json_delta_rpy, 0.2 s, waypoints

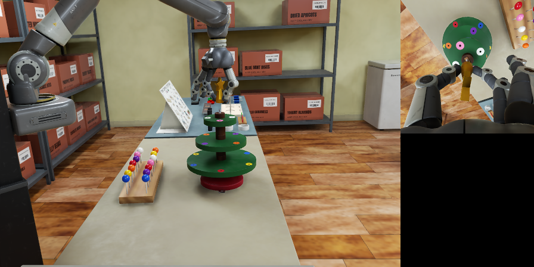R 606 -316 344, 0 0 -100, -21 98 0, 22, tips 0 -25 175, 30 94 176, 0 21 177, -30 95 176. Base. Camera -308 -1205 580, 65 71 -28, 73 -68 -4

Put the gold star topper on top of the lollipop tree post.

{"arm": {"position": {"x": -0.9, "y": -0.2, "z": -9.1}, "grip": 0.05, "thumb": {"thumb_x": 0.0, "thumb_y": 25.9, "thumb_z": -11.1}, "index": {"index_x": 0.0, "index_y": -0.1, "index_z": 0.0}, "middle": {"middle_x": 0.0, "middle_y": -38.6, "middle_z": -20.2}, "ring": {"ring_x": 0.0, "ring_y": 0.6, "ring_z": -0.4}}}
